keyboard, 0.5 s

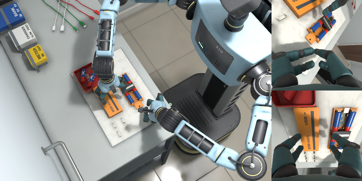R -112 1275 529, 7 99 -9, 86 -1 51, 78, tips 19 -47 131, 19 47 131, -19 46 131, -19 -46 131. L 45 1283 480, -32 76 57, 23 -52 82, 0, tips 1 -1 132, 19 -13 106, -19 -12 106, -19 12 105. Base. Camera 1340, -1 92 39, 100 1 0

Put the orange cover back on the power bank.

R> a7 f4 s3 i2 j1 L> w1
